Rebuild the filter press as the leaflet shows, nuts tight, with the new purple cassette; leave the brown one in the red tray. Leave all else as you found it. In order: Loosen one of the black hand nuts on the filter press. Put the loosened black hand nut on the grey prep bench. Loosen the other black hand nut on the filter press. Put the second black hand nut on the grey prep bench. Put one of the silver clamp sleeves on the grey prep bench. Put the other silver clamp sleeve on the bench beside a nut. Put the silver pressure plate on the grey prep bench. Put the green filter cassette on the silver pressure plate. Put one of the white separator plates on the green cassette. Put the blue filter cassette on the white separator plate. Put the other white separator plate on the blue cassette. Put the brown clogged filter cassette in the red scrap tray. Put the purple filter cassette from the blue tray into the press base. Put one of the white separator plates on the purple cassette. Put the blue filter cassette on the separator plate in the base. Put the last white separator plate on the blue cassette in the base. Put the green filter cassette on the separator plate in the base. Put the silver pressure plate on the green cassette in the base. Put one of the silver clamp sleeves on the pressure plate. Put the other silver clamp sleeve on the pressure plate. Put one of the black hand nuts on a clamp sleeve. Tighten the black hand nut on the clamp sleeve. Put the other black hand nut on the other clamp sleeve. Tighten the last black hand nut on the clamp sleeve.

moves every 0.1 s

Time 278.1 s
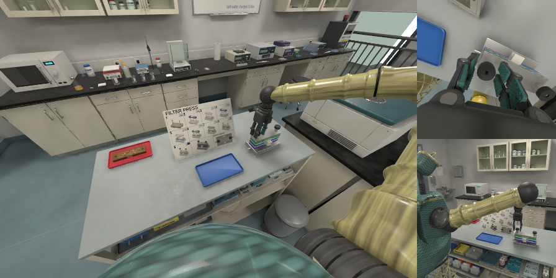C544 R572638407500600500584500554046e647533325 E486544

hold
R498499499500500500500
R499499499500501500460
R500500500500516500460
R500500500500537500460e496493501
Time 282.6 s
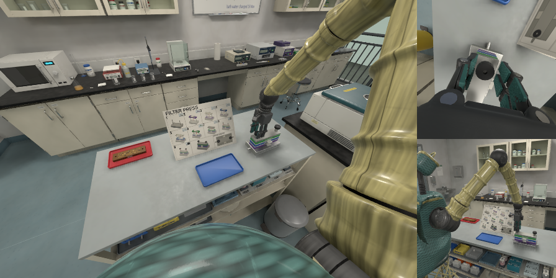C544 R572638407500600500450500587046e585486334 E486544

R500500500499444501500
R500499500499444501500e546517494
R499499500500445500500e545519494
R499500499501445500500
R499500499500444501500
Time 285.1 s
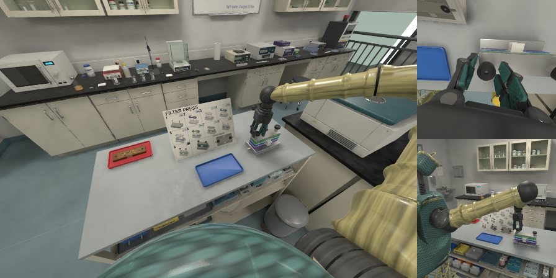C544 R572638407500600500599500517046e646532326 E486544

R499500500500514500460e490484502
R499500500500536500460
R499499499500549500490
R499499499500553500490
R499499499500554500490
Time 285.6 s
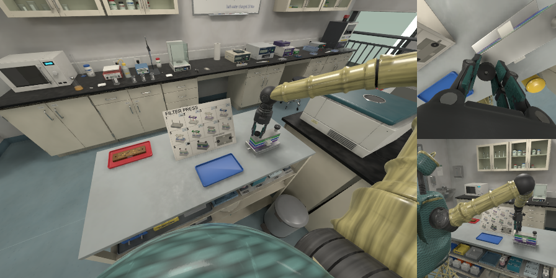C544 R572639407500600500585500447032e640523326 E486544

R498499499500554499500
R498499500500554499500e481479503
R497499500500555500500
R498499500500556500500
R497499500500556500500e474475504
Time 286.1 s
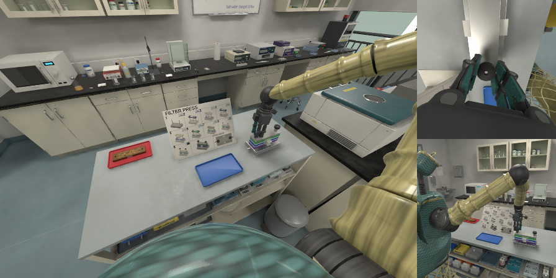C544 R572639407500600500499500400032e629510328 E486544

R497499501500557499500
R497499501500557499500e468475505
R497499501500556500500
R498499501500556500500
R498499502500556500500
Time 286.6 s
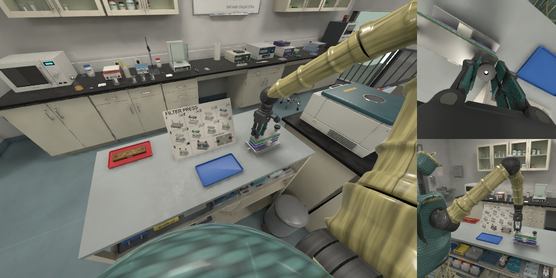C544 R573639406500600500413500450032e613497330 E486544

R498499502500556499500e458478506
R498499502500557499500
R498499502500557499500
R498499502500556499500
R499499502500556499500e455487505
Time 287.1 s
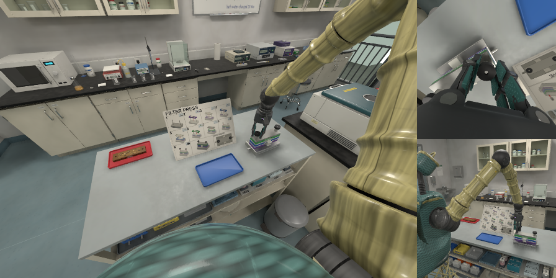C544 R572639406499600500413499550032e591488334 E486544

R499499502500556499500
R499499502500556498500
R499499502500557498500e452493506
R499499501499557498500
R500499501499556499500
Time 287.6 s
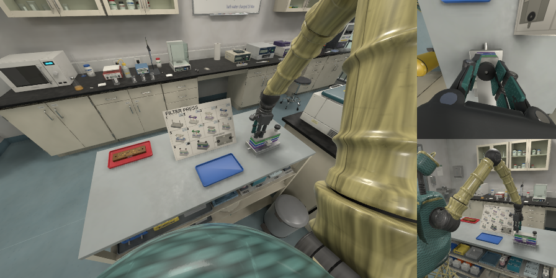C544 R572639407499600501500499600032e569484336 E486544

R500499501499556499500
R500499501499556498500e452503507
R500499500498556499500
R499499500499547499500
R499499500499526499500
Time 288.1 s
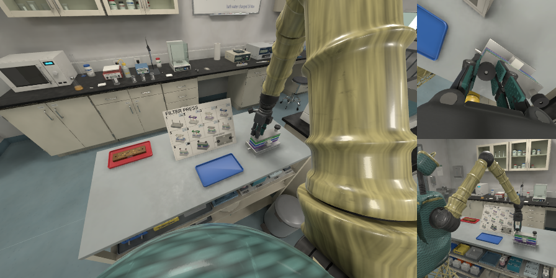C544 R572639407500600501580500559032e546485339 E486544

hold
R500499500499501500500
hold
hold
R499499499499478500514
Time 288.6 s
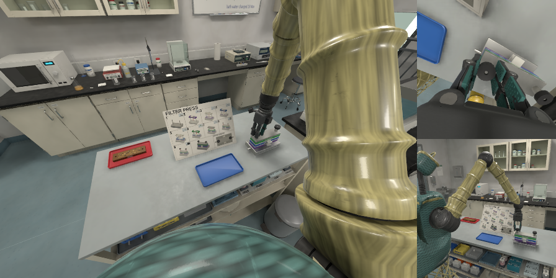C544 R573639407500600500580500560032e544486340 E486544

R499499499500456500500
R500499500500447501500
R500499500500447500500e543497495
R500500500500447500500
R499500499500447500500
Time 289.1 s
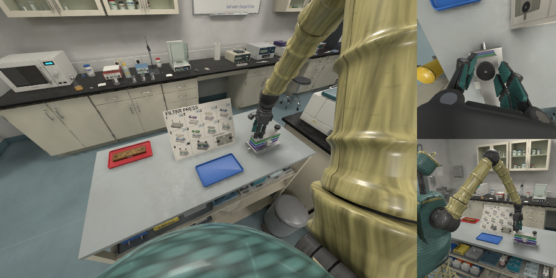C544 R572639407500600501495499600046e564484337 E486544

R500499499499447500500
R500500500499448500500
R500500500500448501500e544507495
R500500500500448501500
R500499499500448500500e543510494
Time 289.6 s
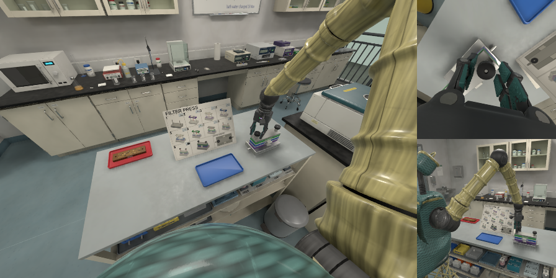C544 R572639407500600500414500552046e585486334 E486544

R499499500500448500500
R498500500500448501500
R499500500500448501500
R500500500500447500500e541519495
R500500500500447500500
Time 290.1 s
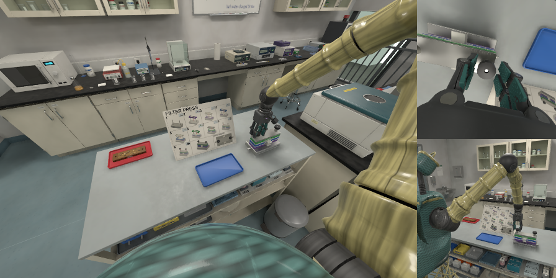C544 R572639407500600500410500457046e607494331 E486544

R500500500500448500500
R499500499500448500500e535523495
R499500499500448500500
R500500499500447501500
R500499500500447501500e529525496
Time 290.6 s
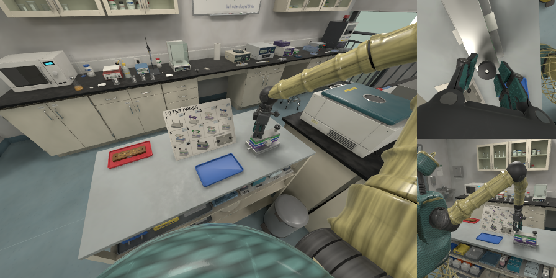C544 R572639407500600500486500401046e625506329 E486544

R499500500500448500500
R499500500500448500500e523524498
R499500500500451500500
R500500500500469500500
R499499499500489500500
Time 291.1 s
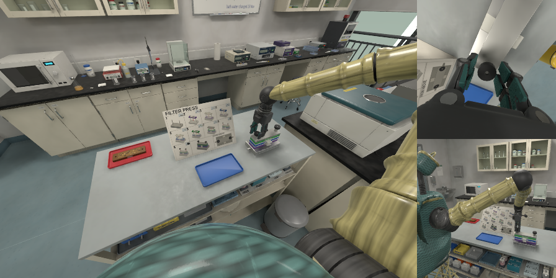C544 R572639407500600500558500419046e635517327 E486544

hold
hold
R500500500500523500460e494493501
R500500500500546500460
R499499500500556500460e478477502
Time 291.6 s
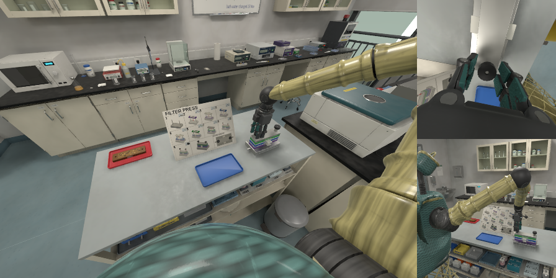C544 R572639407500600500519500402046e632514328 E486544

R498499499500556499500
R499499499500556499500e473476504
R500499500500556500463
R500499500500556500500
R500499500500556499500e463475504
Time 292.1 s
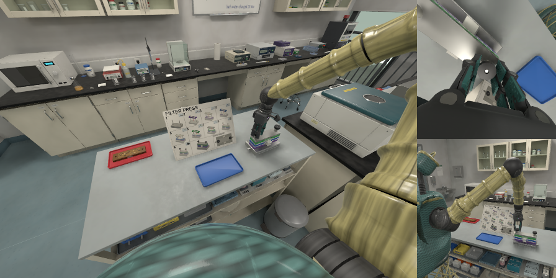C544 R572639407499600500424499435033e617501330 E486544

R499499500500556499500
R499499500500556499500
R499499500500556499500e456479506
R499499500499556499500
R499499499499556499500
